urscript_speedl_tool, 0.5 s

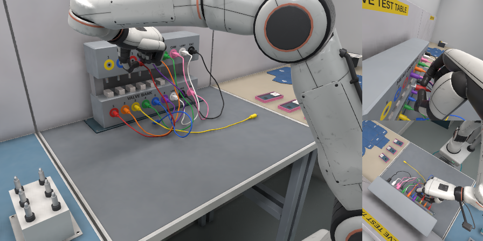R -120 253 866, -6 87 49, 75 -28 60, 0, tips 24 51 154, 26 80 157, 9 64 90, -14 61 80, -32 59 73. Base. Camera 1312, 1 45 89, 100 -1 0

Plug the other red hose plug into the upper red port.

speedl(in_tool([0.000, 0.001, -0.001, 0.00, 0.00, 0.00]), a=5)
rq_move(255)
set_thumb([0.000, 0.000, 0.000])
set_index([0.000, 0.000, 0.000])
set_middle([0.000, 0.000, 0.000])
set_ring([0.000, 0.000, 0.000])
set_little([0.000, 0.000, 0.000])
set_base([0.000, 0.000, 0.000])
